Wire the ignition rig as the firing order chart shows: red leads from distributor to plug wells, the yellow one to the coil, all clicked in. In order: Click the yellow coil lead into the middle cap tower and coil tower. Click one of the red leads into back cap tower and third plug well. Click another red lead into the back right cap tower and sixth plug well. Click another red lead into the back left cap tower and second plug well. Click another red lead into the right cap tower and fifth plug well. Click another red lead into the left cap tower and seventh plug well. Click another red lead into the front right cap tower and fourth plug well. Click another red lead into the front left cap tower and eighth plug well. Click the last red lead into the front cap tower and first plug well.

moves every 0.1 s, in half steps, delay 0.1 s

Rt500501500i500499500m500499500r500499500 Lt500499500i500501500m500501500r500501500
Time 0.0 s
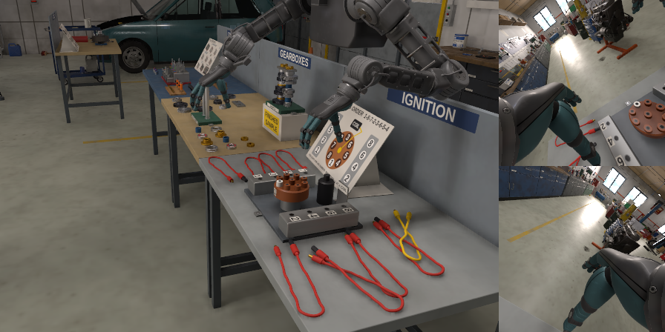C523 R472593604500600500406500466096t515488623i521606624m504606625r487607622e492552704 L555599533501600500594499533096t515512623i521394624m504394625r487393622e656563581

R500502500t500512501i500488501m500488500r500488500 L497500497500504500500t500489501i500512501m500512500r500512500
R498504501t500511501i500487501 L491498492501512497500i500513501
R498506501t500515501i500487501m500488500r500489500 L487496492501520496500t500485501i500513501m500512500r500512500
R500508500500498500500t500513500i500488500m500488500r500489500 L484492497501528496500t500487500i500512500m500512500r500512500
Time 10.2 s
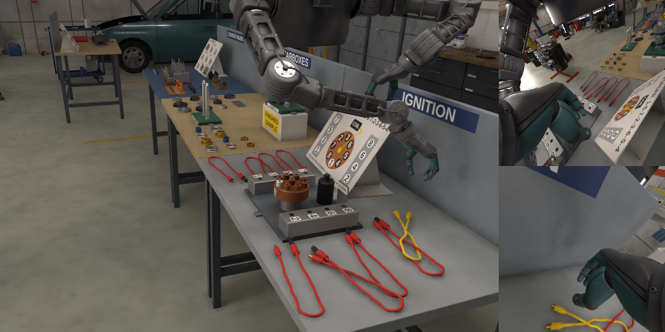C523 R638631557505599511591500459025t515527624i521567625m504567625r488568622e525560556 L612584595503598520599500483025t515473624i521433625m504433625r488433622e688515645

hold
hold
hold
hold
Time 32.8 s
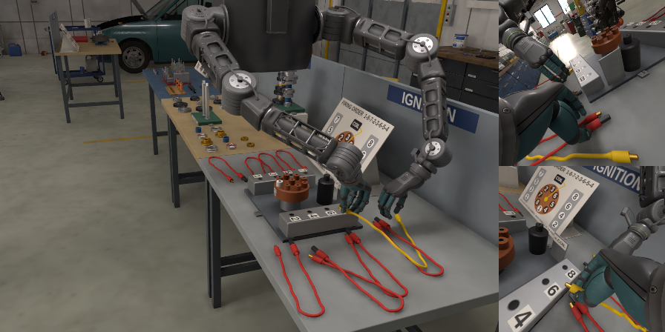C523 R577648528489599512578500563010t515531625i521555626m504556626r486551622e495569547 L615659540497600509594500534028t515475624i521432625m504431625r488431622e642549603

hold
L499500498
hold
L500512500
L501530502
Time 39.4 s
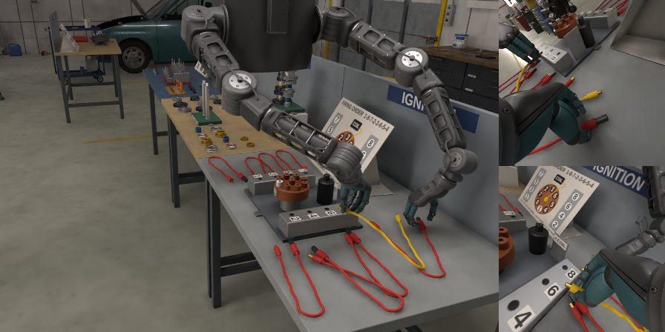C523 R577648528489599512578500563010t515531625i521555626m504556626r486551622e495569547 L640661540521597509598479498033t515477624i521429626m504427626r488430621e636554598

hold
Lm500501500
L498500501
hold
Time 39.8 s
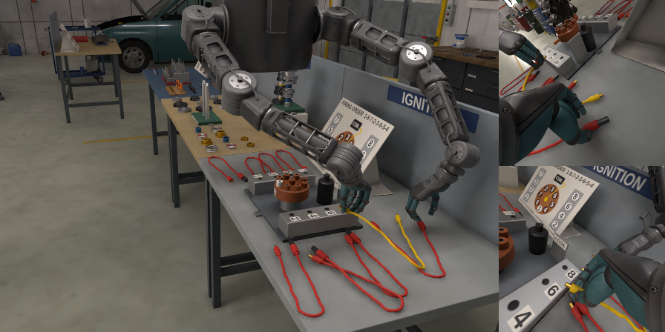C523 R577648528489599512578500563010t515531625i521555626m504556626r486551622e495569547 L640659540521597510598480498032t515477624i521430626m504430625r488430621e637553598

hold
L486492509502506506500t500497499i500504499r500503500
L469486521504512513500t501490498i499508498m500503499
L449488531507516521500t500496499i500504499m500501499
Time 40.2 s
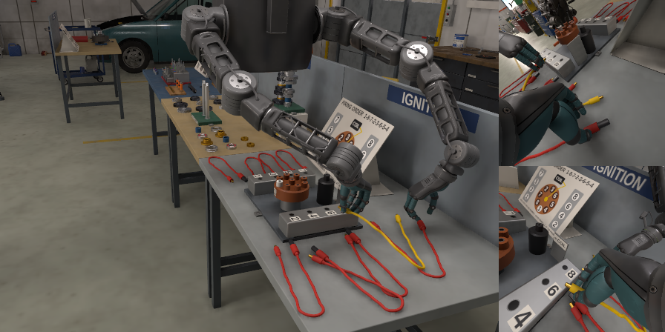C523 R577648528489599512578500563010t515531625i521555626m504556626r486551622e495569547 L637658542517598510598483494026t515473624i521433625m504430625r488432621e638551599

L443496538508518525500t500491498i500505499m500503499
L448512534507518523500t499503501i500498501m500501501
L464524526506512517500t500498500i500501500m500501500
L480520515503506510500t500506502i500497501m500499501
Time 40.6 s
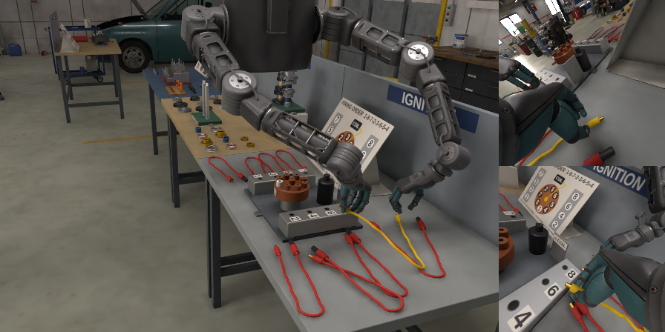C523 R577648528489599512578500563010t515531625i521555626m504556626r486551622e495569547 L627659549504599514599499483021t515470623i521435625m504433625r488433621e637554600

Lt500503501m500501500
hold
Lm500501500
hold
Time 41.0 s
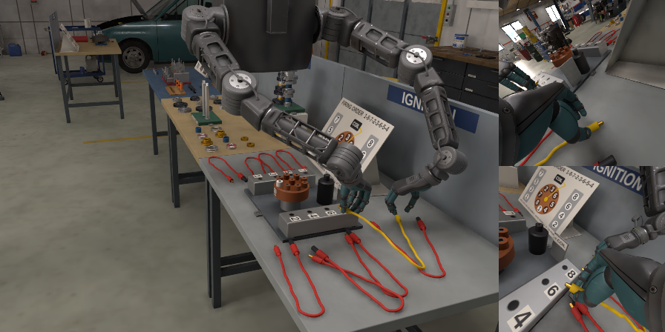C523 R577648528489599512578500563010t515531625i521555626m504556626r486551622e495569547 L626660550502599514598500482024t515473624i521434625m504433625r488433621e637555600

L501510502
L501528504502502499500
L501540508
L498540507
L502532506
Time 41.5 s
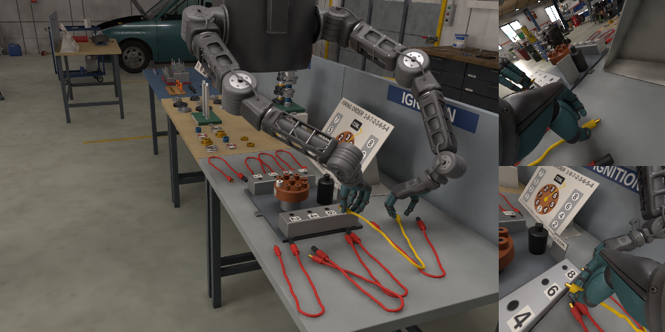C523 R577648528489599512578501563010t515531625i521555626m504556626r486551622e495569547 L626666551503599515598500481024t515473624i521434625m504433625r488433621e633561599

L503522501
L501514502
hold
hold
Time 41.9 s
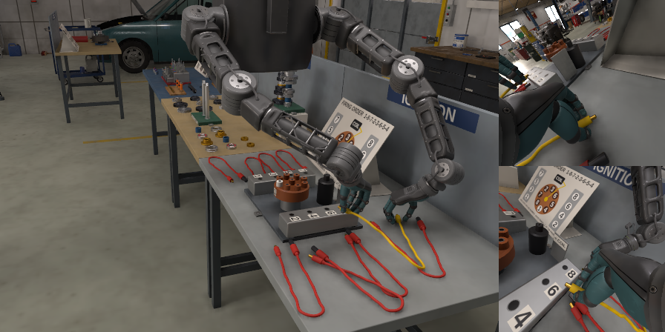C523 R577648528489599512578500563010t515531625i521555626m504556626r486551622e495569547 L626670551503599515598500481024t515473624i521434625m504434625r488433621e631563599

hold
L500506500
L500508500
Lm499499501
hold
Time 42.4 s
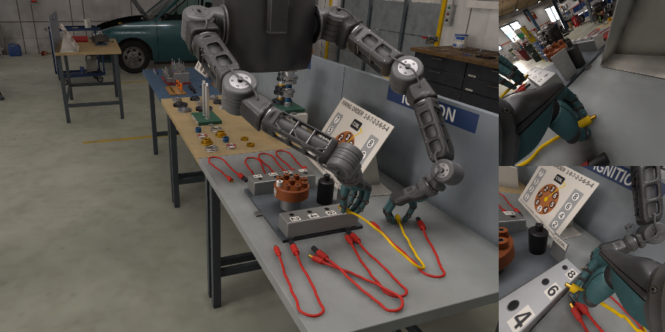C523 R577648528489599512578500563010t515531625i521555626m504556626r486551622e495569547 L626670551502599515598501481024t515473624i521434625m504434624r488433621e631564598

Lm499498502
hold
Lm499498503r499500500
Lt500495500i500505500m500502502r500504500
Lm500503501
Lt500495500i500506500m500504501r500505500
L503508501t500496500i500506500m500504501r500505500
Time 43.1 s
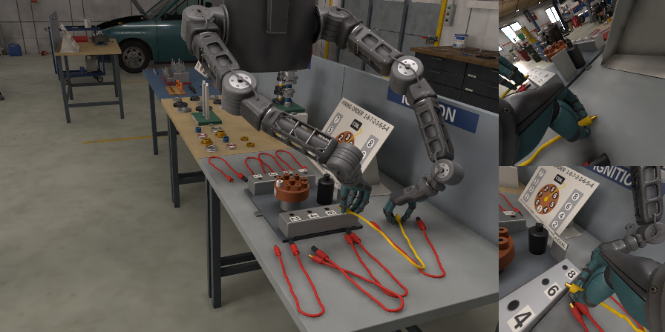C523 R577648528489599512578500563010t515531625i521555626m504556626r486551622e495569547 L626670551502599515598501481016t515468624i521438626m504437624r488437621e631564598

Lt500496500i500506500m500503501
Lt500501500i500501500m500503501r500505500
Lm500503501r500505500
Lt500498499i500502499m500499501r500505500
